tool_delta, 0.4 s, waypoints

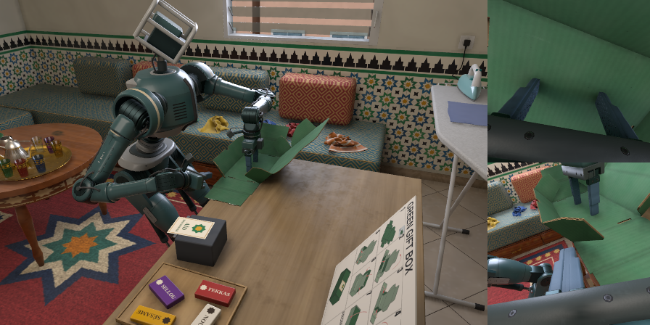R -146 686 1196, 58 31 75, 79 -1 -61, 0. L 20 710 1322, 1 100 0, 31 0 95, 80. Base. Camera 725, -1 47 88, 100 2 0

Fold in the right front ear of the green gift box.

R530527533507497499500 L501501511499501499500 B500500500
